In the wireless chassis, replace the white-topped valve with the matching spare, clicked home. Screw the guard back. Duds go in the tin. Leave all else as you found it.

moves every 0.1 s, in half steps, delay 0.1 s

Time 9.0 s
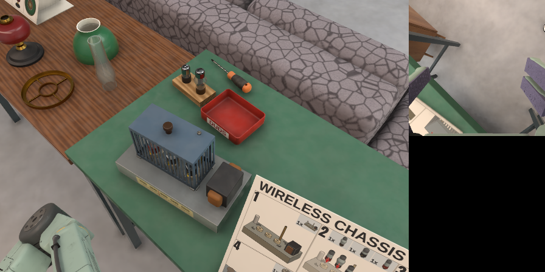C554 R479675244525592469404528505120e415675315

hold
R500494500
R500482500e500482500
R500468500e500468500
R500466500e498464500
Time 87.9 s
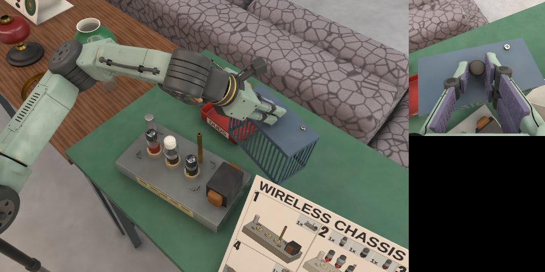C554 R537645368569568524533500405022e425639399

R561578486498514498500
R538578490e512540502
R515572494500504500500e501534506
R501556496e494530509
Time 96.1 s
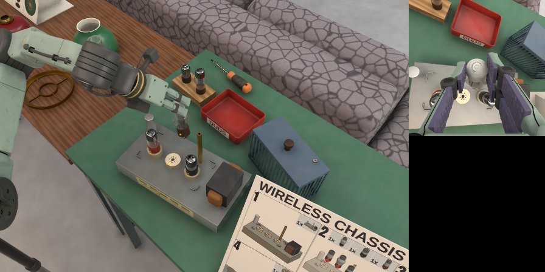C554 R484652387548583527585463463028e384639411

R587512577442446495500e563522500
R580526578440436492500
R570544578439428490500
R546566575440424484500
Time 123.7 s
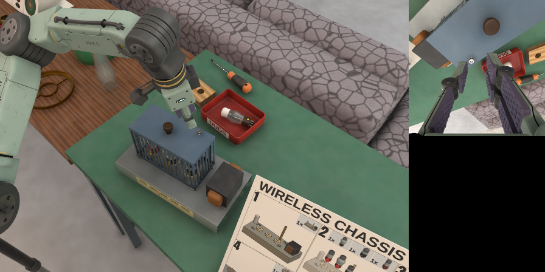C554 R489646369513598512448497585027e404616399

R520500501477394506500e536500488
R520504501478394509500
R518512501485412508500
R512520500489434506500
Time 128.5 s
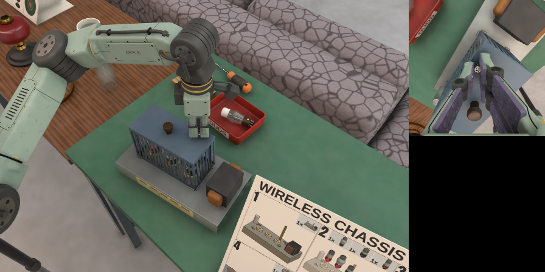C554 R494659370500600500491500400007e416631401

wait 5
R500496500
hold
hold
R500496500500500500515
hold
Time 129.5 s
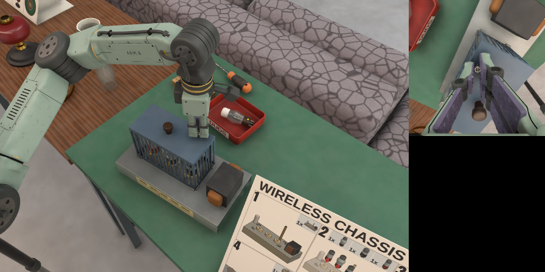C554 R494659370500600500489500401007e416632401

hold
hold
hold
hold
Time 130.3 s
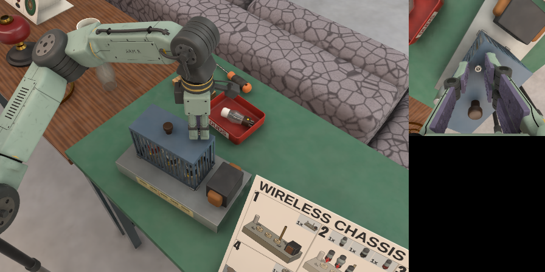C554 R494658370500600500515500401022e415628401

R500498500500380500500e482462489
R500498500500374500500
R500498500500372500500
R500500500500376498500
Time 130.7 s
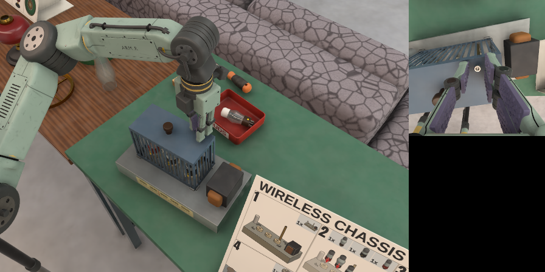C554 R494658370500600500585500448022e412621398

R498500500500376500500e496496499
R500500498500374500500
R500500498500376500500e504508503
R500500500500376500500
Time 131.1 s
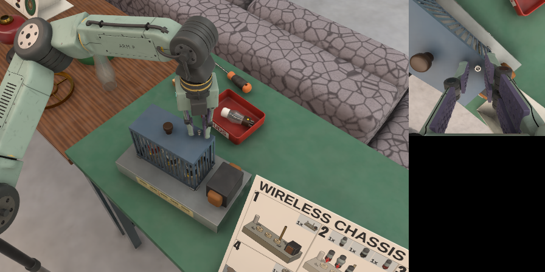C554 R494658370500600500594500533022e411620398

R500500500500374500500e502504502
R502500500500374500500
R502500498500376500500e502506502
R500500500500372500500
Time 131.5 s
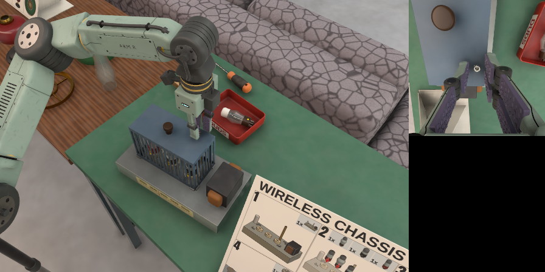C554 R494658370500600500533500594022e411620398

R500500500500374500500e500502500
R502498500500374500500e500500500
R502500500500376500500e502506502
R502500500500374500500e502506502
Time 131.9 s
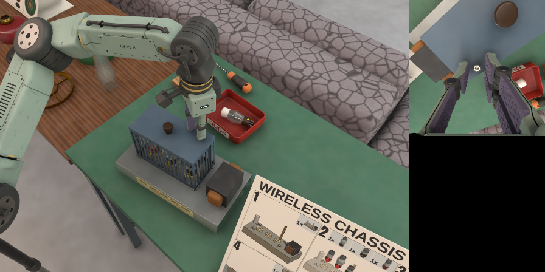C554 R494658370500600500446500584022e412620398

R500500500500376500500
R500500500500374500500e498500500
R500500502500376500500e498500502
R500504502500376500500e501508504
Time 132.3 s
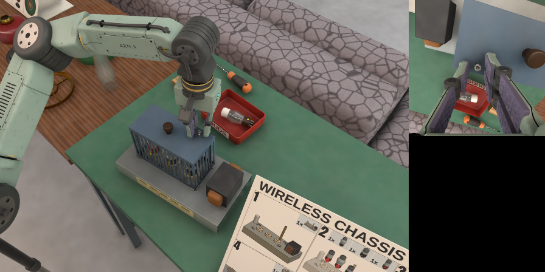C554 R494658370500600500401500511022e412620398

R500502502500382500500
R500502500500394500500
R500500500500422500478
R500502500500460500500
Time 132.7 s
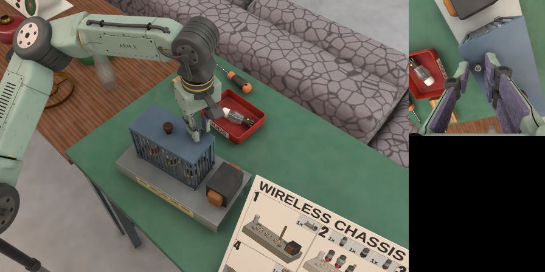C554 R494658370500600500423500436022e411618397

hold
hold
hold
hold
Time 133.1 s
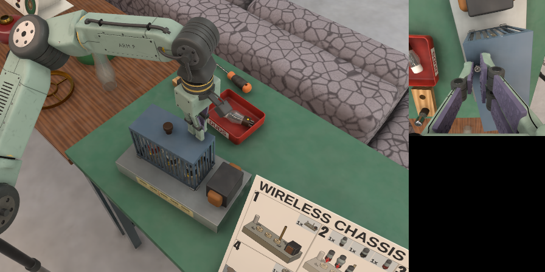C554 R494658370500600500430500429008e410617397

hold
hold
R500498500500522498500
R500498500500562498500
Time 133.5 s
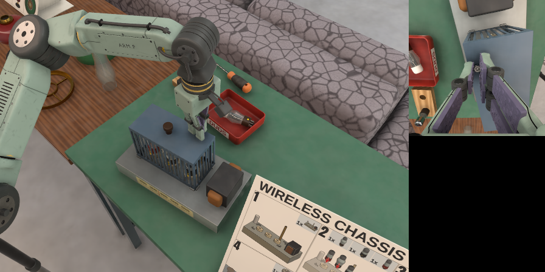C554 R494658370500600500429500430007e410618397

R500500500500598500500e514532512
R500500500500618502500
R500500500500622500500e519534509
R500500500500626500500
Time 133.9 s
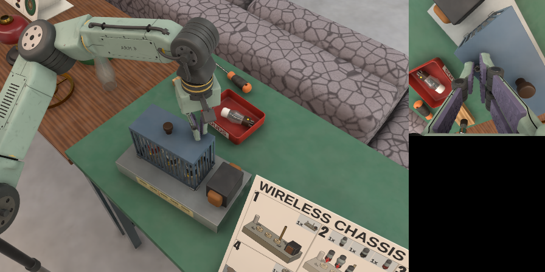C554 R494658370500600500400500493007e414625400

R500500500500624500500e515532509
R500500500500626500500e506510503
R500500500500624500500e502504500
R500500500500624500500e498498500
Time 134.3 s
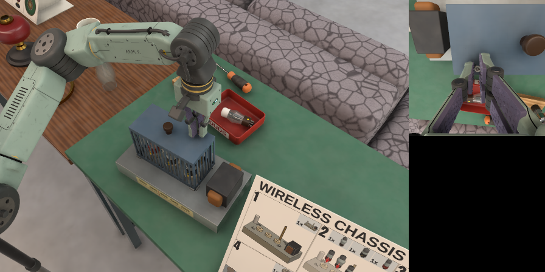C554 R494658370500600500432500573007e415629401

R500500500500624500500e500500500
R498500502500626500500e500502502
R500500502500628500500e498500500
R500500502500624500500e498496500
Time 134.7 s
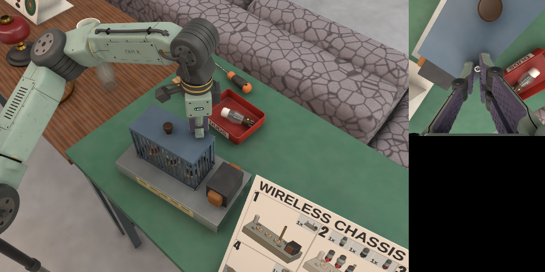C554 R494658370500600500515500599007e415629401

R500500502500622500500e496496499
R500500502500624500500e502506502
R500500502500624498500e498498500
R500500502500626498500e500500500
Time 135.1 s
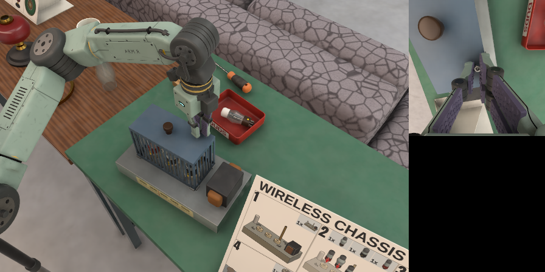C554 R494658370500600500586501551007e415629401

R500500502502626498500e494492499
R500500502502626500500e502502500
R502500502502626500500e498496500
R502500502500626500500e502502500
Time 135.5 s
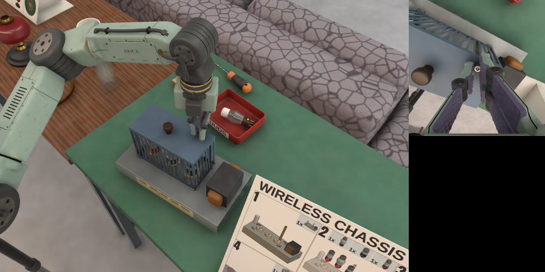C554 R494658370500600500593500464007e415629401

R502500502500624500500e496490497
R502500502500626500500e500500500
R502500502500622498500
R502500500500612498500e513526504
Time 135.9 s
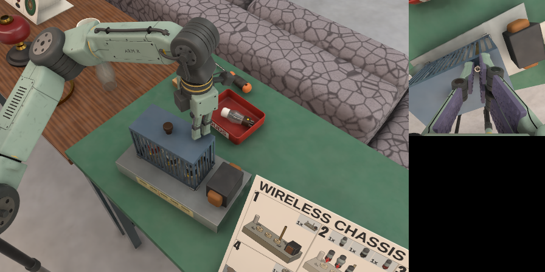C554 R494658370500600500530500405007e416631401

R502500500500584500500
R500500500500546500500
hold
hold
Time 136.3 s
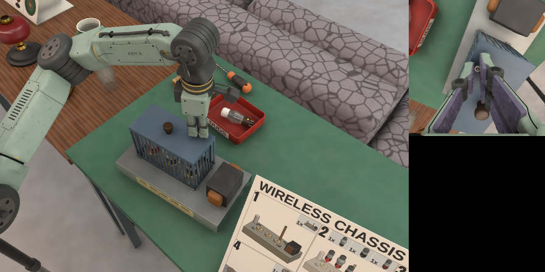C554 R494658370500600500481500402007e417633402

R500498500500498500515
hold
hold
hold
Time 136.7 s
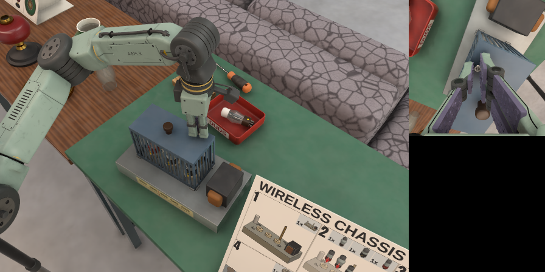C554 R494658370500600500482500402014e417633402

R500502500
hold
R500500500500494500500
R500498500500460500500e490484498
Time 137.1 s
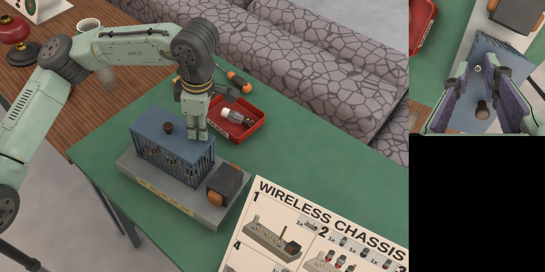C554 R494658370500600500482500402022e417633402

R500498500500420500500
R498498500500390500500e485466493
R500498500500378500500
R498498500500376500500e481464491
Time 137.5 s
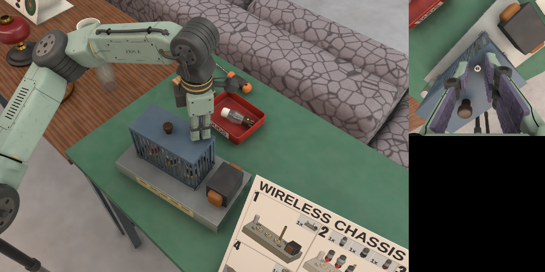C554 R494658370500600500541500409022e414627400

R500498500500376500500e482460489
R500498500500376500500
R500500500500376500500
R498502500500374500500e491486494
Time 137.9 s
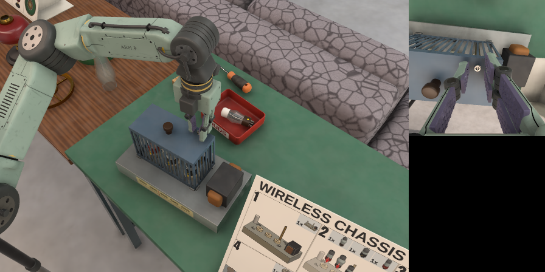C554 R494658370500600500596500473022e411620398

R500500498500372498500e498502502
R500498498500376500500
R500500498500374500500e504504501
R500500500500374500500
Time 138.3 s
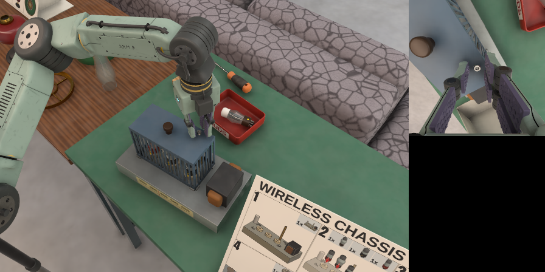C554 R494658370500600500581500559022e411620398

R500500500500374500500e502506502
R502498500500374500500e502502500
R502500498500374500500e502504500
R502500500500374500500e502504502
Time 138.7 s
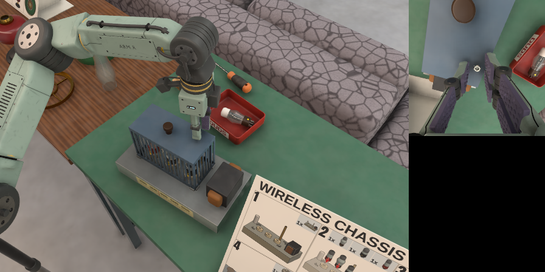C554 R494658370500600500504500600022e412620398

R500500500500376500500
R502500500500376500500e500500500
R500500502500374500500
R500500502500372500500e502508502
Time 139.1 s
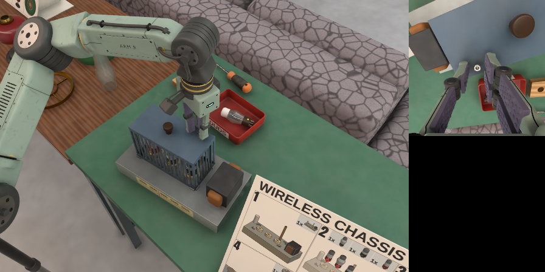C554 R494658370500600500424500565022e411620398

R500500502500374500500
R502502500500372500500e502506502
R502502502500376498500
R500504500500382500500
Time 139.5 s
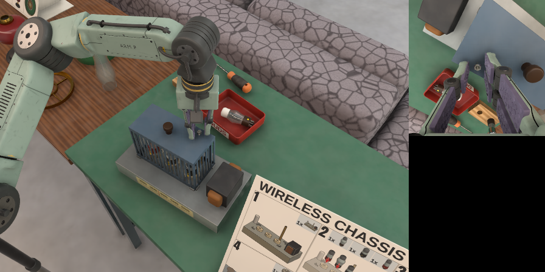C554 R494658370500600500402500481022e411620398

R498502502500396500478e496496499
R500500500500438500500
hold
R500500500500496500500
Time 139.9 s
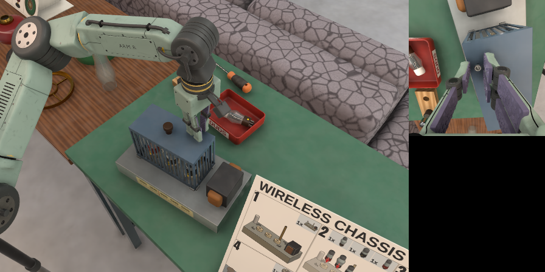C554 R494658370500600500429500429012e411619398

hold
hold
hold
hold
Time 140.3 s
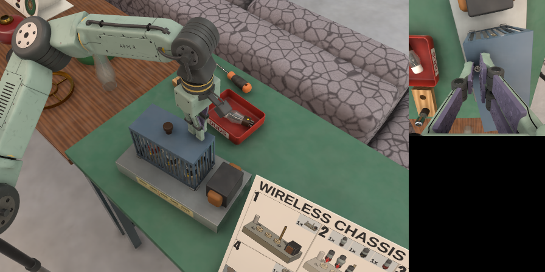C554 R494658370500600500430500429007e411619398

R500500500500508500500
R500500500500542500500
R500500500500582500500
R500500500500608500500
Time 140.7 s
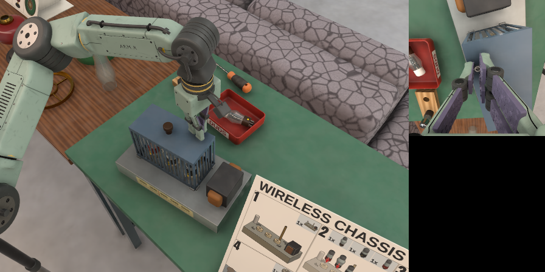C554 R494658370500600500417500444006e412622399

R500500500500622500500e516536511
R500500500500622500500
R500500500500624500500e511524506
R500500500500624500500e500504502
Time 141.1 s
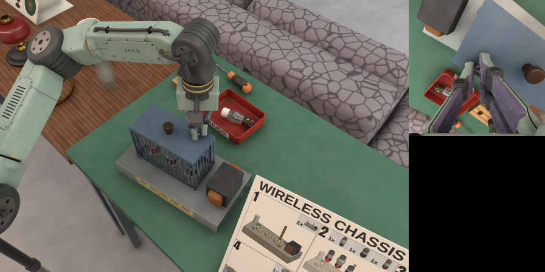C554 R494658370500600500403500526006e416629401

R498500500500624500500e500504502
R498500502500624500500e496500501
R498500502500628500500e498502502
R500500502500624500500e494492499
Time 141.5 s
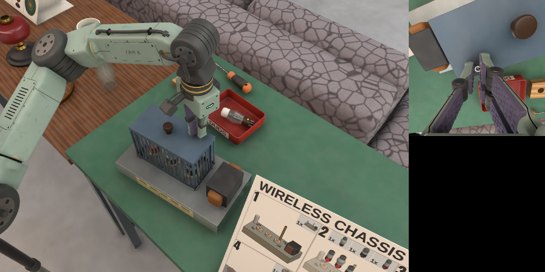C554 R494659370500600500460500592006e415629401

R500500502500624500500e500502500
R500500502500626500500e498496500
R500500502500626500500e502502500
R500500502500626500500e498500502
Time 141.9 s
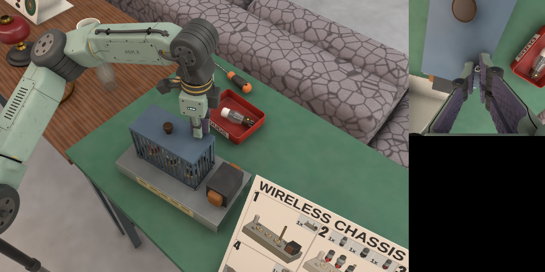C554 R494659370500600500547500588006e415629401

R500500502500624500500e498500500
R500500502500624498500e496496499
R500500502500626498500e498496500
R502500502500624500500e504504501
